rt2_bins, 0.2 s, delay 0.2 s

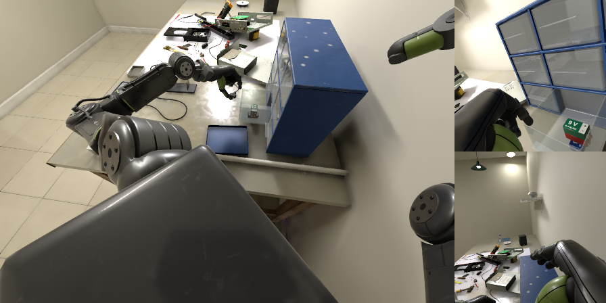R 292 92 1243, 1 81 -59, 87 29 41, 96, tips 15 -12 123, 21 106 124, 4 106 125, -13 107 122, -28 104 102. L 399 456 882, 36 -30 -88, -93 -16 -33, 26, tips 15 -18 124, 15 -75 125, 6 -44 74, -10 -40 66, -21 -39 59. Camera 61 58 1272, 32 42 -85, 80 -60 0

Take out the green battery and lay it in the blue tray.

0 128 128 128 128 128 128 0 128 128 128 128 128 128 128 128 128 128 128 128 128 128 128 130 123 129 149 126 108 184 128 128 128 128 128 128 128 128 128 128 128 128 128 128 128
